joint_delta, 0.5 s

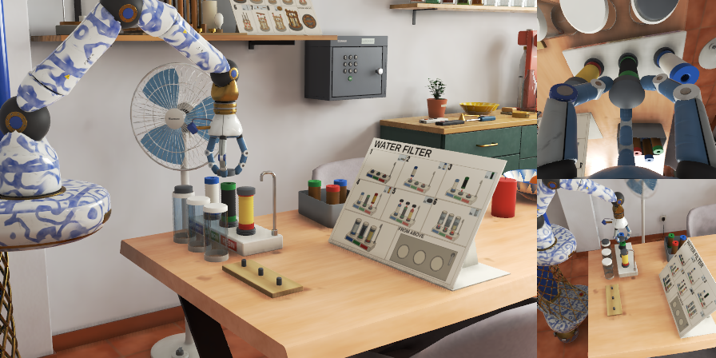R joints -2 37 36 95 -26 56 -40, 493 223 187, -1 -1 -100, 5 100 -1, 42, tips 0 -28 146, 25 14 146, -26 14 146. Torso joints 545. Base. Camera 671 -1497 519, -4 98 -20, 100 4 0

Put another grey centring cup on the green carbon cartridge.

R492518496492490488497485t500510496i486492495m514493495 B500500500
